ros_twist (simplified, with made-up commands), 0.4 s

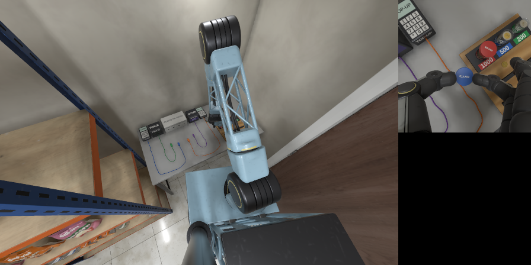R 644 -40 913, 42 -19 -89, -35 -94 3, 27, tips 0 -27 158, 30 94 176, 0 24 160, -30 95 176. Base. Camera 8 194 1827, 52 -8 -85, -14 -99 0

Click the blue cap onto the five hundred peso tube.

twist: {linear: {x: 0.093, y: -0.212, z: 0.022}, angular: {x: -0.01, y: 0.02, z: -0.26}}
gripper: {position: 0.013}
thumb: {thumb_x: 0.000, thumb_y: 0.000, thumb_z: 0.000}
index: {index_x: 0.000, index_y: 0.000, index_z: 0.000}
middle: {middle_x: 0.000, middle_y: 0.000, middle_z: 0.000}
ring: {ring_x: 0.000, ring_y: 0.000, ring_z: 0.000}
cmd_vel: {linear: {x: 0.000, y: 0.000}, angular: {z: 0.000}}
